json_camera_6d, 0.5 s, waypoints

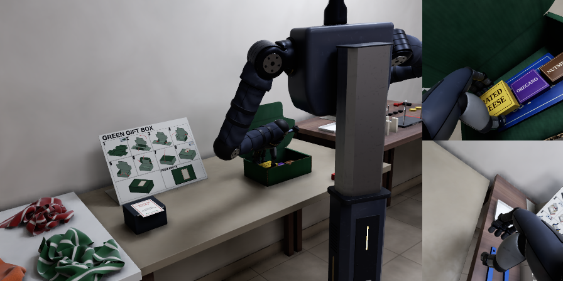R 671 -107 1878, 7 96 29, -41 -24 88, 40, tips 15 19 124, 21 74 125, 4 74 125, -12 75 121, -27 77 110. L 250 111 1690, 6 96 28, 51 21 -83, 49, tips 15 -13 124, 21 -78 126, 4 -77 125, -12 -77 122, -27 -74 109. Base. Camera 658, -7 -96 -28
{"right": {"position": [0.671, -0.107, 1.878], "rotation": [-0.911, 0.179, -0.373, -0.408, -0.236, 0.882], "gripper": 0.040, "thumb": [0.015, 0.019, 0.124], "index": [0.021, 0.074, 0.125], "middle": [0.004, 0.074, 0.125], "ring": [-0.012, 0.075, 0.121], "little": [-0.027, 0.077, 0.110]}, "left": {"position": [0.250, 0.111, 1.690], "rotation": [0.858, -0.196, 0.475, 0.510, 0.215, -0.833], "gripper": 0.049, "thumb": [0.015, -0.013, 0.124], "index": [0.021, -0.078, 0.126], "middle": [0.004, -0.077, 0.125], "ring": [-0.012, -0.077, 0.122], "little": [-0.027, -0.074, 0.109]}, "base": [0.000, 0.000, 0.000]}

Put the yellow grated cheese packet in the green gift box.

{"right": {"position": [0.672, -0.107, 1.878], "rotation": [-0.911, 0.179, -0.373, -0.407, -0.235, 0.882], "gripper": 0.040, "thumb": [0.015, 0.019, 0.124], "index": [0.021, 0.074, 0.125], "middle": [0.004, 0.074, 0.125], "ring": [-0.012, 0.074, 0.121], "little": [-0.027, 0.077, 0.110]}, "left": {"position": [0.251, 0.128, 1.694], "rotation": [0.858, -0.197, 0.475, 0.511, 0.216, -0.832], "gripper": 0.051, "thumb": [0.015, -0.011, 0.124], "index": [0.021, -0.079, 0.126], "middle": [0.004, -0.079, 0.126], "ring": [-0.012, -0.079, 0.122], "little": [-0.027, -0.076, 0.109]}, "base": [0.000, 0.000, 0.000]}
